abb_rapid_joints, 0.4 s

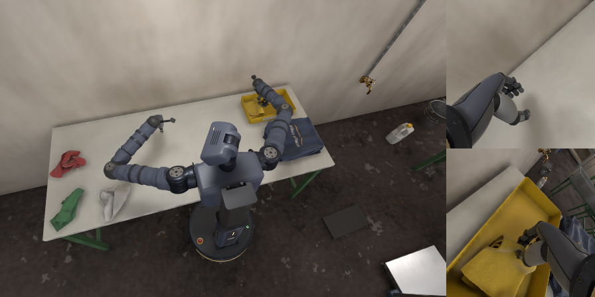R joints 88 42 -103 54 74 -85 104, 637 -452 871, -4 21 -98, 0 -98 -21, 5, tips 12 40 123, 21 58 125, 5 60 124, -13 55 122, -28 57 109. L joints 70 65 -69 117 57 -71 48, 536 269 954, 0 0 -100, -100 9 0, 42, tips 15 -18 124, 21 -76 125, 4 -76 125, -13 -76 122, -27 -78 110. Torso joints 661. Base. Camera -368 184 2170, 47 -18 -87, -28 -96 5
T_ROB_R: MoveAbsJ [88.3,41.9,-103.4,53.8,73.8,-85.0,103.9], vmax, fine, tool0;
T_ROB_R: g_MoveTo 4.6;
T_ROB_R: Set_thumb [12.1,39.6,122.9];
T_ROB_R: Set_index [20.6,58.2,124.9];
T_ROB_R: Set_middle [4.5,60.1,124.4];
T_ROB_R: Set_ring [-12.7,55.5,122.1];
T_ROB_R: Set_little [-28.0,57.2,109.0];
T_ROB_L: MoveAbsJ [70.4,65.0,-68.9,116.9,57.4,-70.6,48.3], vmax, fine, tool0;
T_ROB_L: g_MoveTo 42.1;
T_ROB_L: Set_thumb [14.8,-18.5,124.3];
T_ROB_L: Set_index [21.1,-75.5,125.4];
T_ROB_L: Set_middle [3.5,-75.7,125.2];
T_ROB_L: Set_ring [-12.8,-76.2,121.6];
T_ROB_L: Set_little [-27.0,-78.0,109.6];
Set_torso [661.1];
Set_base [0.0,0.0,0.0];

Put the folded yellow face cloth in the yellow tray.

T_ROB_R: MoveAbsJ [86.7,42.8,-104.5,51.3,75.9,-80.5,102.1], vmax, fine, tool0;
T_ROB_R: g_MoveTo 0.0;
T_ROB_R: Set_thumb [16.2,51.9,118.4];
T_ROB_R: Set_index [20.1,50.9,122.5];
T_ROB_R: Set_middle [4.6,56.8,123.2];
T_ROB_R: Set_ring [-12.7,55.5,122.0];
T_ROB_R: Set_little [-27.9,57.2,109.1];
T_ROB_L: MoveAbsJ [70.5,65.0,-68.9,116.9,57.4,-70.6,48.2], vmax, fine, tool0;
T_ROB_L: g_MoveTo 42.0;
T_ROB_L: Set_thumb [14.9,-18.3,124.3];
T_ROB_L: Set_index [21.0,-75.6,125.3];
T_ROB_L: Set_ring [-12.7,-76.2,121.6];
T_ROB_L: Set_little [-27.0,-78.2,109.6];
Set_base [0.1,0.0,0.0];
